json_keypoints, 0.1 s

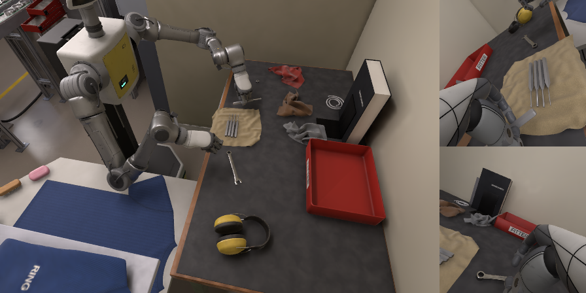R 608 -274 1022, 31 26 -91, 94 2 33, 8, tips 17 34 123, 18 69 124, 7 47 80, -11 44 71. L 668 79 970, 7 4 -100, -55 84 0, 0, tips 18 -39 123, 19 -62 124, 7 -49 68, -11 -47 61. Base. Camera 775 -879 1820, -14 61 -78, 98 22 -1
{"right": {"points": [570.6, -305.0, 1131.9, 594.9, -273.9, 1017.8, 621.1, -273.3, 1026.9], "thumb": [16.9, 33.6, 122.6], "index": [18.0, 68.7, 123.8], "middle": [6.6, 46.6, 80.2], "ring": [-10.7, 43.5, 70.9]}, "left": {"points": [660.4, 73.8, 1090.0, 663.0, 87.1, 970.3, 674.0, 70.4, 970.4], "thumb": [17.8, -39.4, 122.6], "index": [18.9, -61.7, 124.0], "middle": [7.1, -48.8, 67.9], "ring": [-10.9, -46.8, 60.6]}, "base": [0.0, 0.0, 0.000]}

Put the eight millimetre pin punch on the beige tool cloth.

{"right": {"points": [570.5, -304.9, 1132.0, 594.7, -273.7, 1017.9, 621.1, -273.1, 1027.1], "thumb": [16.8, 33.5, 122.5], "index": [17.8, 68.5, 123.6], "middle": [6.2, 47.4, 80.1], "ring": [-10.7, 43.7, 70.8]}, "left": {"points": [658.6, 60.3, 1091.6, 659.4, 73.9, 971.9, 672.2, 58.6, 972.0], "thumb": [17.8, -48.4, 118.6], "index": [20.4, -54.6, 120.7], "ring": [-10.9, -46.3, 61.4]}, "base": [0.1, -0.2, 0.000]}
